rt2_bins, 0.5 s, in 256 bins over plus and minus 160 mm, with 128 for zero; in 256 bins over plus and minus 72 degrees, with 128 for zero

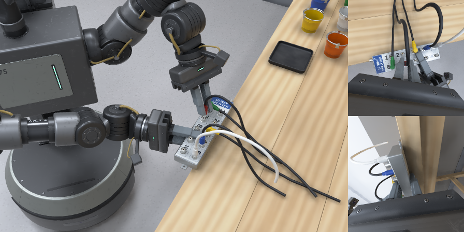R 493 395 811, 51 86 0, 0 0 -100, 22. L 449 424 869, 41 15 -90, 34 -94 0, 11. Camera 966 197 1497, -62 18 -76, 28 96 0

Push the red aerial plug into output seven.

0 128 129 128 128 128 128 254 128 128 126 128 128 128 255
